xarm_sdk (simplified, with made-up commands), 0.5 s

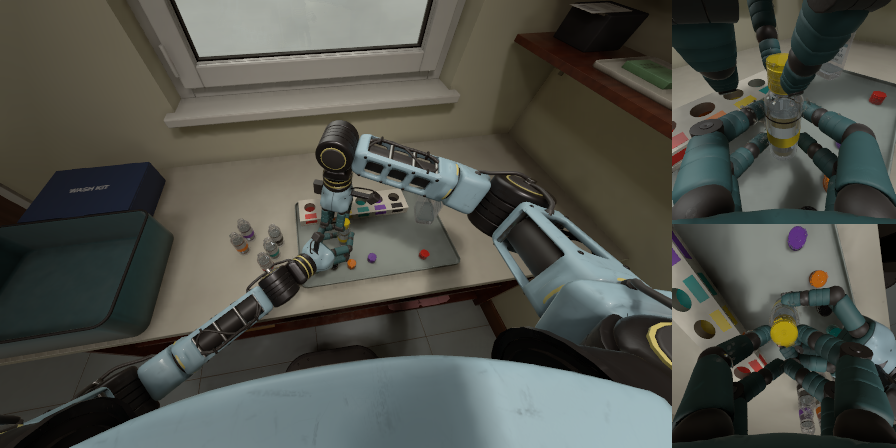R 447 -61 131, -1 0 -100, -90 43 1, 18, tips 18 -17 130, 19 17 131, -19 5 127, -19 -6 127. L 435 -75 70, 62 -74 -26, -77 -64 1, 25, tips 18 20 130, 19 -21 131, -19 -22 130, -19 21 131. Base. Head -8 56. Camera 124 -10 603, 55 -8 -83, -14 -99 0
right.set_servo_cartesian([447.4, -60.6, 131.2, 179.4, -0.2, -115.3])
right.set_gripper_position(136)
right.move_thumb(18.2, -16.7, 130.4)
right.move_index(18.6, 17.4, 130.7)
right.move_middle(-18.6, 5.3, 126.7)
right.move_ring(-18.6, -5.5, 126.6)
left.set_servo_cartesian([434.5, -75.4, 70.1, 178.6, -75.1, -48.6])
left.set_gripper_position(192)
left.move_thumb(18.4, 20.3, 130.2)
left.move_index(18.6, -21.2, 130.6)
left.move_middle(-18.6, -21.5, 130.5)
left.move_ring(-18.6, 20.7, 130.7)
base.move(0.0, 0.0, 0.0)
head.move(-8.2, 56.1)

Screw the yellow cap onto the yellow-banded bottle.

right.set_servo_cartesian([458.6, -81.5, 130.5, 180.3, -0.8, -187.5])
right.set_gripper_position(18)
right.move_thumb(18.3, 5.2, 120.5)
right.move_index(18.6, -17.6, 110.7)
right.move_middle(-18.6, -14.8, 113.7)
right.move_ring(-18.6, 14.5, 113.6)
left.set_servo_cartesian([434.3, -75.0, 70.4, 178.4, -75.2, -48.3])
left.set_gripper_position(81)
left.move_thumb(18.4, 4.4, 124.4)
left.move_index(18.6, 3.8, 119.4)
left.move_middle(-18.6, 3.4, 120.5)
left.move_ring(-18.6, -4.3, 120.6)
base.move(-0.2, -0.2, 0.0)
